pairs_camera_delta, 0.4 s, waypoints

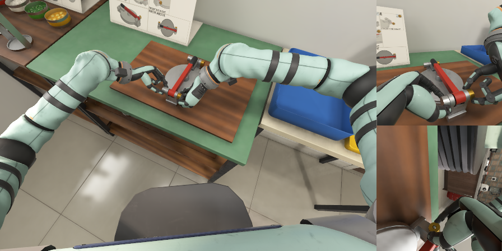R -24 -94 530, -58 -14 81, -43 89 -15, 8, tips 12 24 104, 13 52 104, 5 37 57. L -85 -125 542, 63 62 47, -45 78 -43, 8, tips 14 -25 104, 13 -54 105, 5 -37 56. Base. Head -5 54. Camera 503, 2 -43 -90

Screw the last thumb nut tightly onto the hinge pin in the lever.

R: position x=+0 y=-4 z=-1 rotation rx=-15.3 ry=-8.0 rz=+3.8 grip=+3 thumb thumb_x=+0 thumb_y=-3 thumb_z=+0 index index_x=+0 index_y=+1 index_z=-1 middle middle_x=+0 middle_y=+0 middle_z=+1 | L: position x=+0 y=+1 z=+0 rotation rx=+14.4 ry=+6.5 rz=-3.2 grip=+2 thumb thumb_x=+0 thumb_y=+2 thumb_z=+0 index index_x=+1 index_y=-2 index_z=+0 middle middle_x=+0 middle_y=+0 middle_z=+1 | base forward=+0 left=+0 turn_left=+0.0 | head pan=+0.0 tilt=-0.1
